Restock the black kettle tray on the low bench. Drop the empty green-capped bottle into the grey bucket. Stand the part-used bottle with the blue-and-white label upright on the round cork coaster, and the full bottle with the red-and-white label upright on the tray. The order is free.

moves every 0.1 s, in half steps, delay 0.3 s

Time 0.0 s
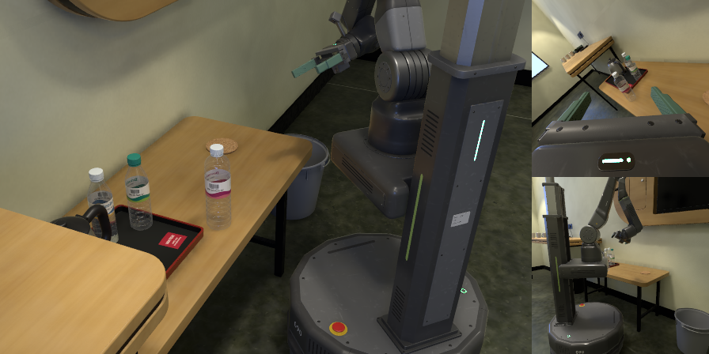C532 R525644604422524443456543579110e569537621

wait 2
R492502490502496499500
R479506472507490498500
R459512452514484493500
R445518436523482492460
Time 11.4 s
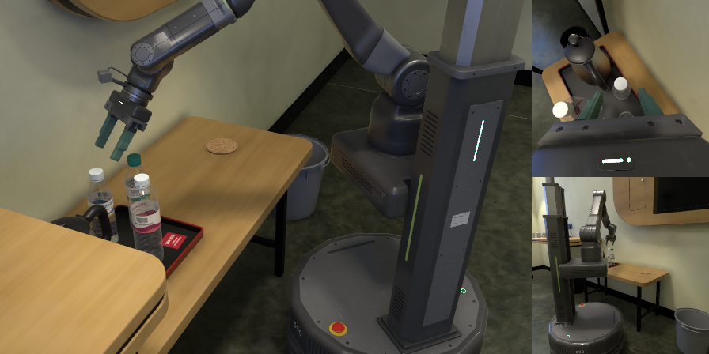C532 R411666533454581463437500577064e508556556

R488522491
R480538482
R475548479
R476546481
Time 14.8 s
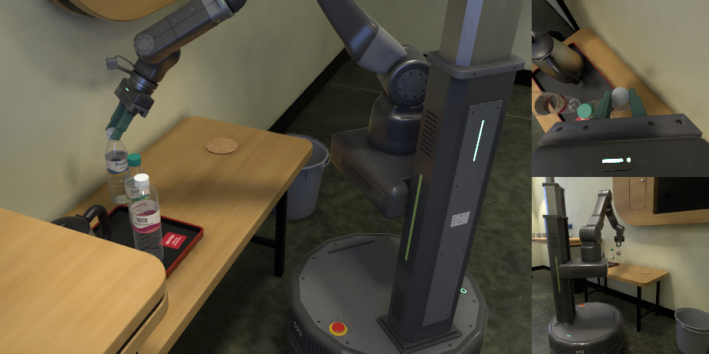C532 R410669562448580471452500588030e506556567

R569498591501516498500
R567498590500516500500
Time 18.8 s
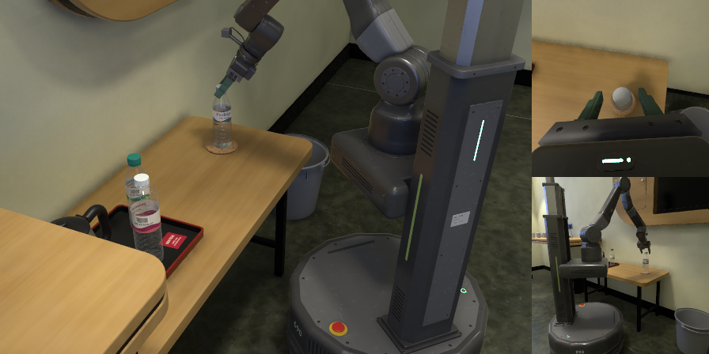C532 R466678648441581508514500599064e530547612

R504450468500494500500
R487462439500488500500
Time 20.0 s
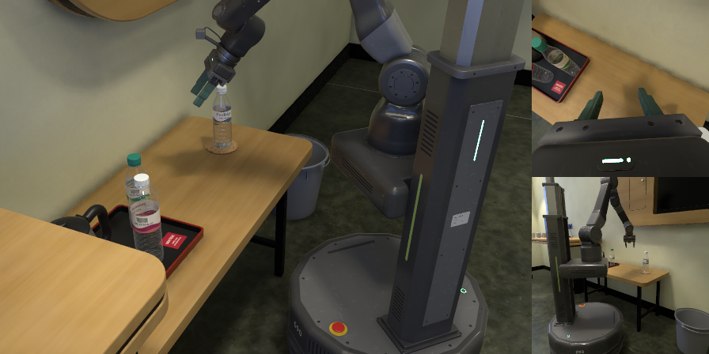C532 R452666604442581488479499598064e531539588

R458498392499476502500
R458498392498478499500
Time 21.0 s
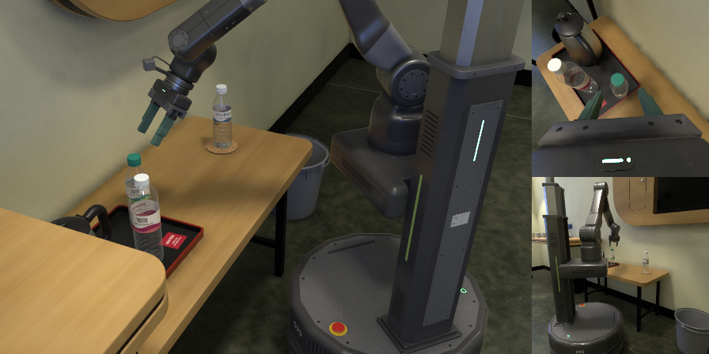C532 R430667551451581467444500583064e519546566

hold
hold
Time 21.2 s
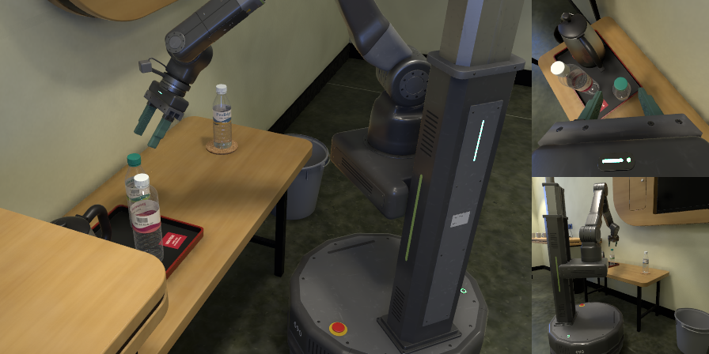C532 R430667549452581467443500582064e518546564

hold
R501500502
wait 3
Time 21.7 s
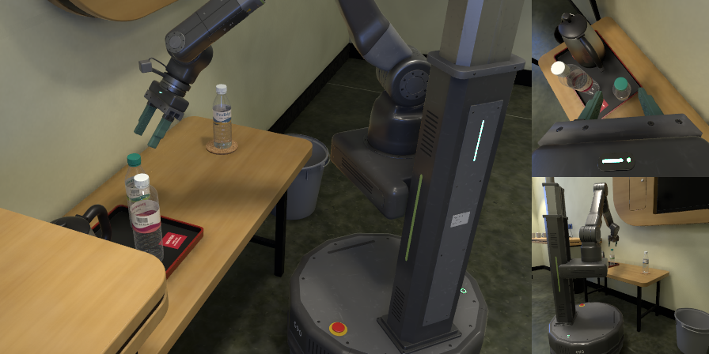C532 R430667549451581466443500582064e518546564

R493514494
R482530489
R474546483
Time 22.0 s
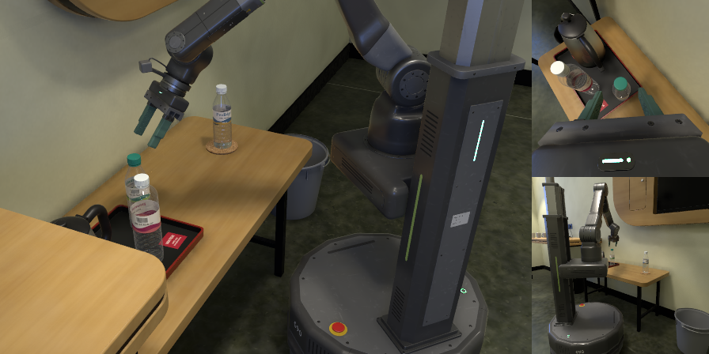C532 R430667550451581466443500582064e518546564

R472548482
R477540484
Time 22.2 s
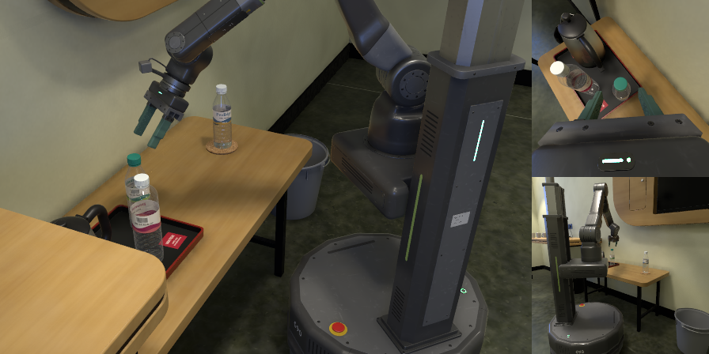C532 R429668549451581466443500582064e517547564

R486524490
R493510496
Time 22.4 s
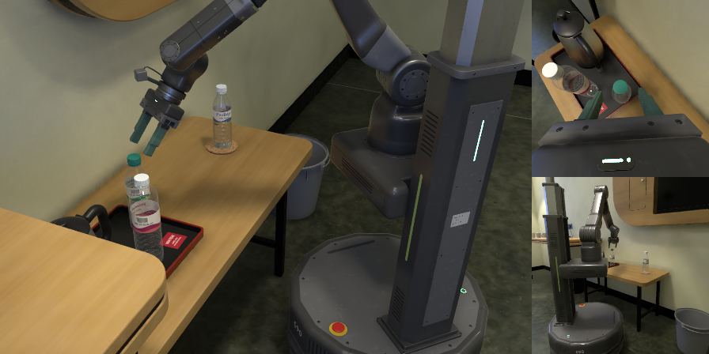C532 R426673547452581466443500582064e513551563

hold
hold
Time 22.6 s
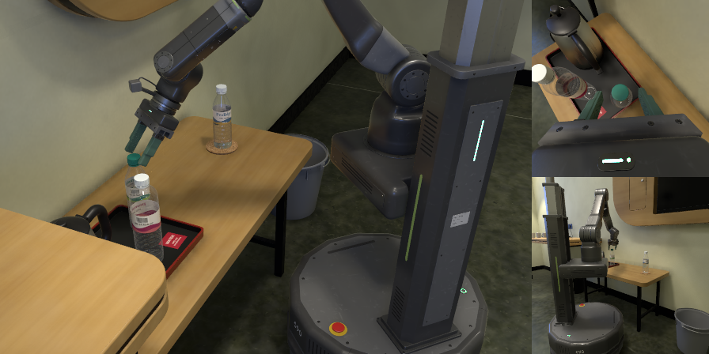C532 R423678545452581467443500582064e509555561

R502498501500500500460
R502498501500500500460
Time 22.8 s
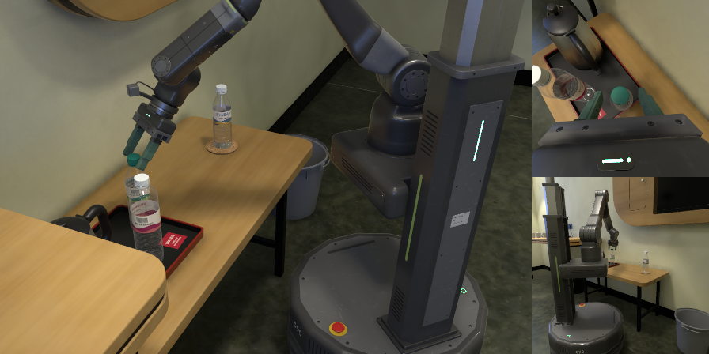C532 R422679545452581466443500582064e507556561

R502498501499500502460
R502500501499500502460
R502500501500500500461
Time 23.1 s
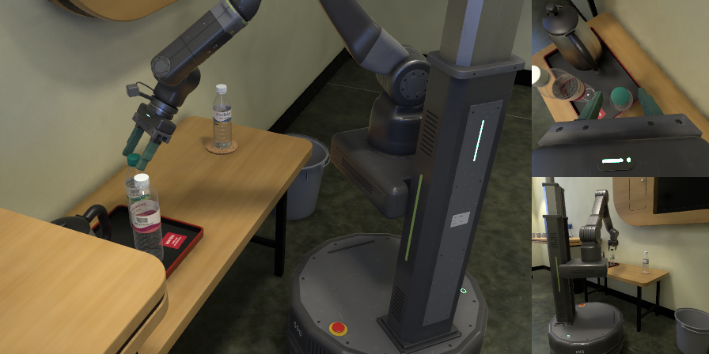C532 R422679545452581466443500582064e507556561

hold
R502496501
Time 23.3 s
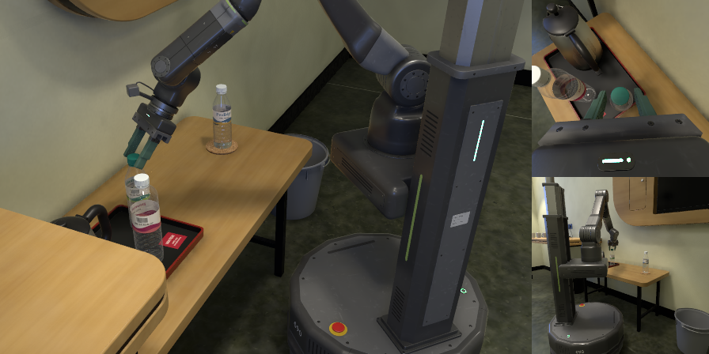C532 R422679545451581466443500582039e507556561

R502480501
R502462501
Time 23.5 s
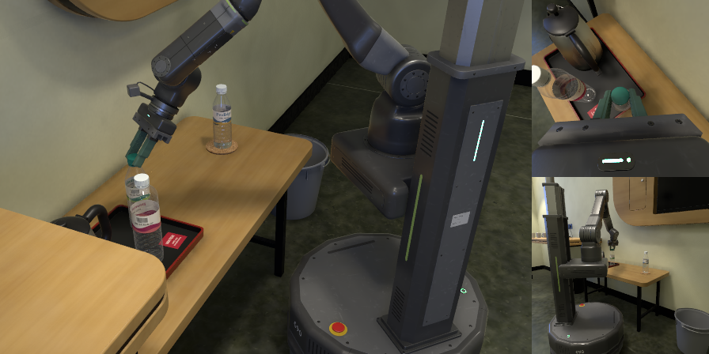C532 R422679545451580466443500582030e507556561

R502454501
R502456501
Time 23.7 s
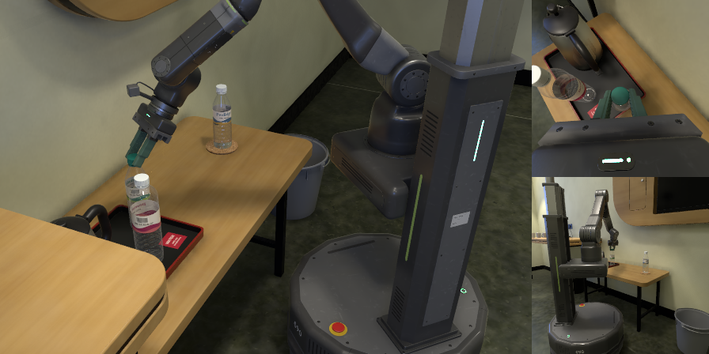C532 R422679545451581466443500582030e508556561

R500474500
R500490500
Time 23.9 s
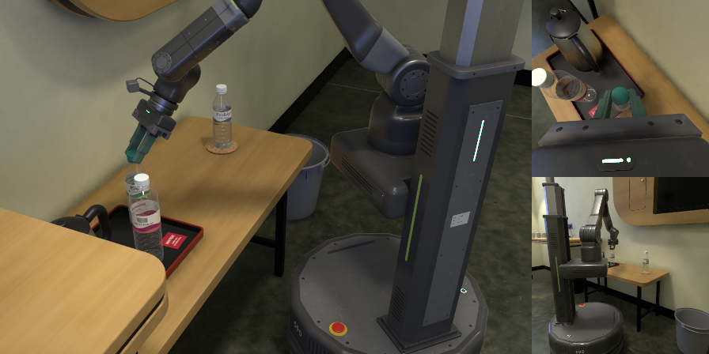C532 R422675545451581466443500582030e510554561

hold
hold
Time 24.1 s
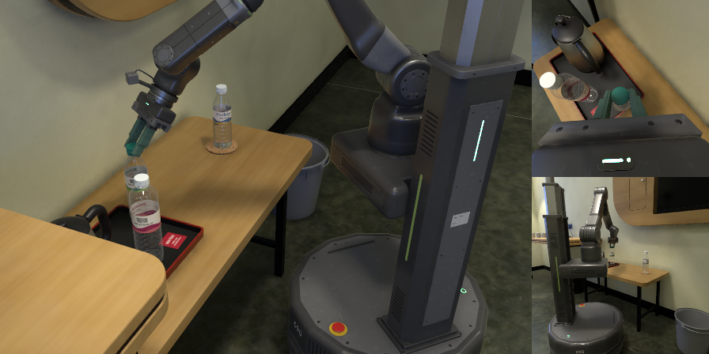C532 R423671545451581466443500582030e512551561

R515498521500504500500
R532498544500508500500
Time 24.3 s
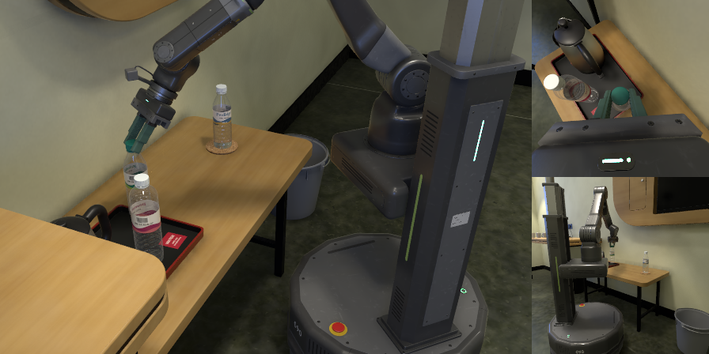C532 R422670545451581466443500582030e513551561

R548498570498512501500
R559498588500514500500
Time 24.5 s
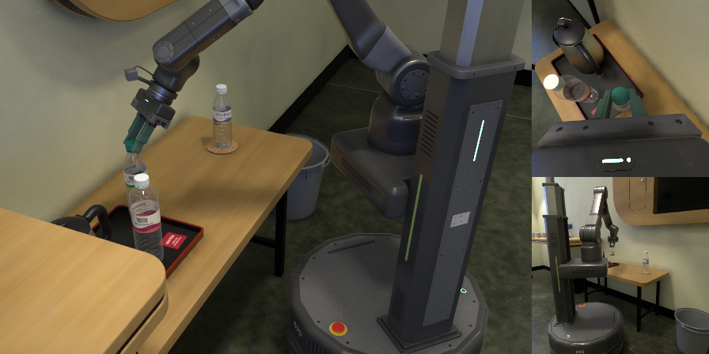C532 R422670545451581466443500582030e513551561

R566500596500516500500
R566500596500518500500
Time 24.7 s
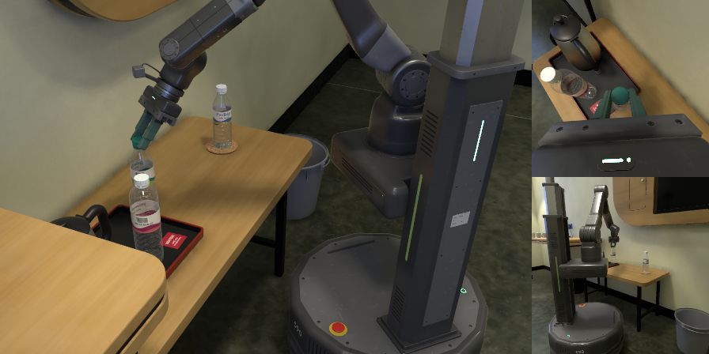C532 R427669551450580468446500584030e514549563

R566500596500520500500
R568498596500522500500
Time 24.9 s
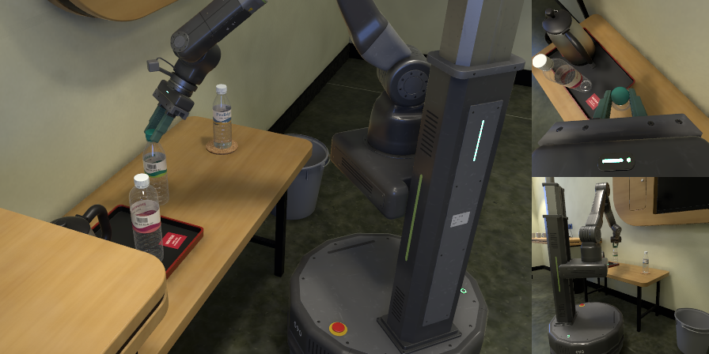C532 R433669561448580471451500587030e518546568

R568500596500522500500
R568500596500522500500
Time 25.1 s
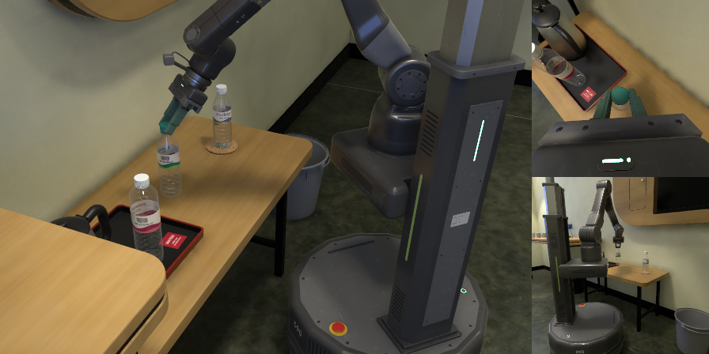C532 R440670571446580474457500590030e521544573

R568500596501524498500
R568500596501524498500
